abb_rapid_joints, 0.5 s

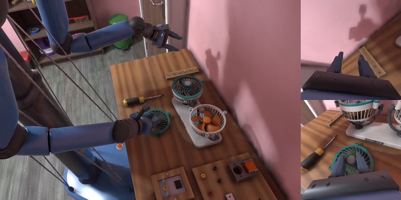R joints -13 -28 98 53 -33 111, 347 -53 45, 56 58 -60, 72 -70 0, 35. L joints 6 -17 116 0 -46 128, 506 264 184, 80 9 -59, -39 -66 -64, 47. Torso joints 794. Base. Camera 335 -557 768, 1 64 -76, 99 -11 -8
T_ROB_R: MoveAbsJ [-13.4,-28.4,98.5,52.7,-32.8,111.5], vmax, fine, tool0;
T_ROB_R: g_MoveTo 34.8;
T_ROB_L: MoveAbsJ [6.3,-17.0,116.4,-0.4,-45.6,128.2], vmax, fine, tool0;
T_ROB_L: g_MoveTo 47.3;
Set_torso [794.3];
Set_base [0.0,0.0,0.0];

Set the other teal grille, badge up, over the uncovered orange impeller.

T_ROB_R: MoveAbsJ [1.8,-32.3,116.9,46.0,-51.0,116.9], vmax, fine, tool0;
T_ROB_R: g_MoveTo 31.9;
T_ROB_L: MoveAbsJ [6.3,-16.9,116.3,-0.4,-45.7,128.2], vmax, fine, tool0;
Set_base [0.2,0.1,0.0];
